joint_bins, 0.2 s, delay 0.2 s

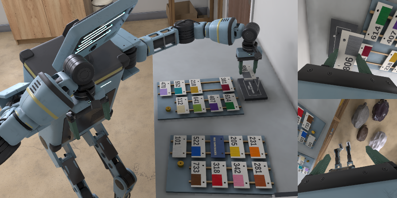R joints 141 37 -70 106 -60 115 -101, 398 -167 363, 0 0 -100, 0 -100 0, 110. L joints 106 86 -73 64 87 -94 -65, 395 722 116, 0 0 -100, -69 -72 0, 55. Torso joints 395. Base. Camera 1186 -592 1088, -61 52 -59, 69 71 -9

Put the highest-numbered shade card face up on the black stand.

128 128 128 128 128 128 128 255 128 127 128 127 128 128 127 111 128 128 128 128
